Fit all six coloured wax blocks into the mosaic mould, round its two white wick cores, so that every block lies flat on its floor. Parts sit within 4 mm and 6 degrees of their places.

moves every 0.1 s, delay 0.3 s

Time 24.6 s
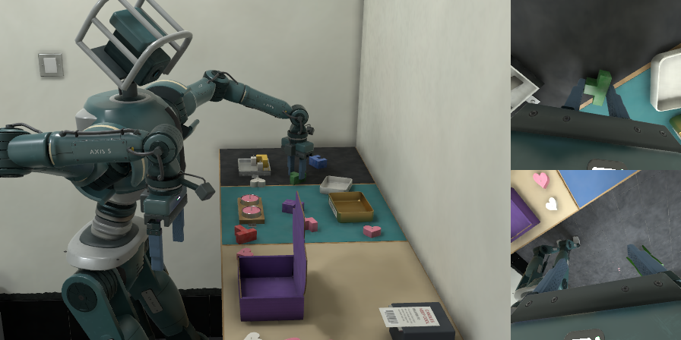C521 R466659559501600500480500402110e392613571 L539727833500600500569500428039e470644821

L500489500
L499478501500499500500
L495466505500490500500
L488462511500479500500
L480469518500468500500
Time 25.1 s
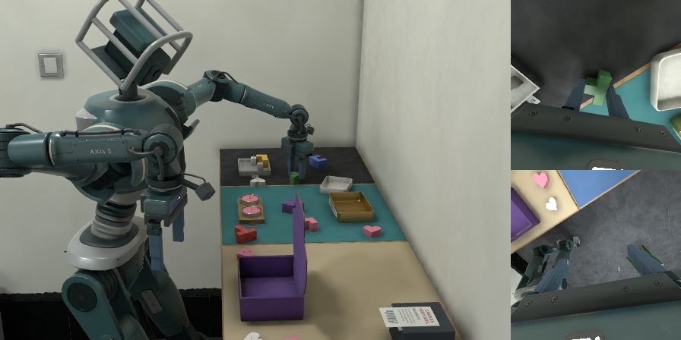C521 R466659559501600500480500402110e392613571 L539726833500600500569500428038e469644822

L475480523500460500500
L473491525500456500500
L473496525500455500500
L473499525500455500500
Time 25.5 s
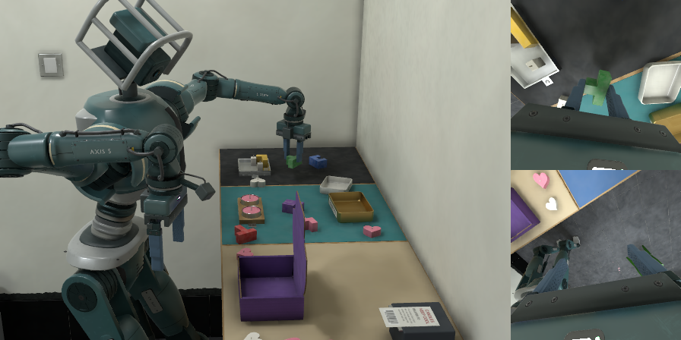C521 R466659559501600500480500402110e392613571 L535712837500600500586500449038e461646824

L473500524500455500500
L473500524500455500500
L473500525500455500500
L473500525500455500500
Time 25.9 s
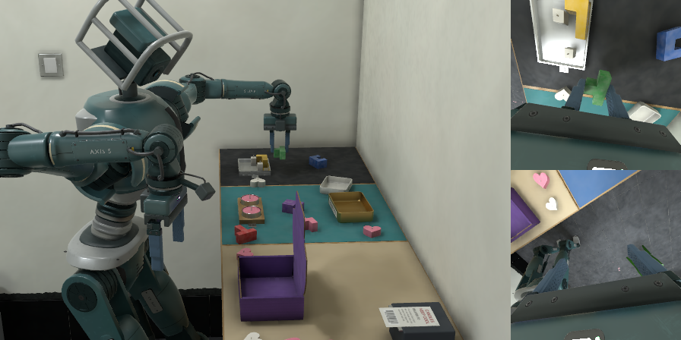C521 R466659559501600500480500402110e392613571 L523709848501600500599499510038e451649826

L473501524500456500500e486506500
L473502524500456500500e488507500
L474503524500456500500e488504499
L476506523500459500500e490502499
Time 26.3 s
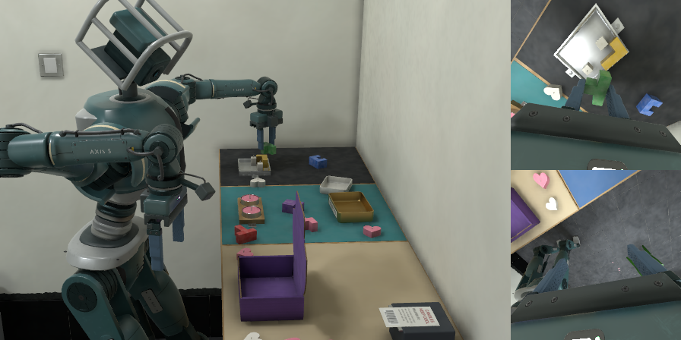C521 R466659559501600500480500402110e392613571 L512709858501600500573500568038e444650826

L479509520500464500500e493504499
L485513514500475500500
L491514508500485500500
L496509503500493501500
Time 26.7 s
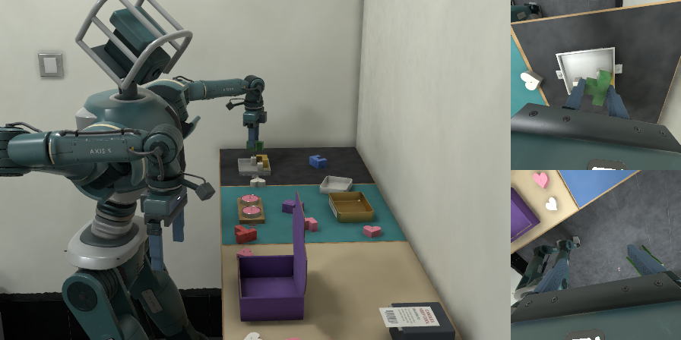C521 R466659559501600500480500402110e392613571 L501710868501600500520500598038e438652825

L499503501
hold
hold
L500504499501500499500
